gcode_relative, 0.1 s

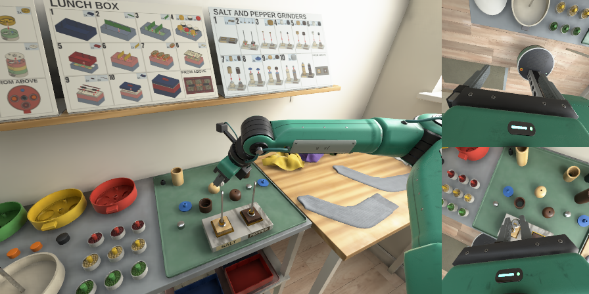R 541 -194 199, 42 27 -87, 54 -84 0, 20. L 335 383 336, 0 0 -100, 0 -100 0, 110. Base. Head -22 30. Camera 137 -33 567, 80 -32 -50, -37 -93 0

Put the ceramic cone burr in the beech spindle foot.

T1 G91 G1 X-9.8 Y2.0 Z5.9 A0.2 B-0.1 C-0.5 S0.0
T2 G91 G1 X0.1 Y0.3 Z-0.1
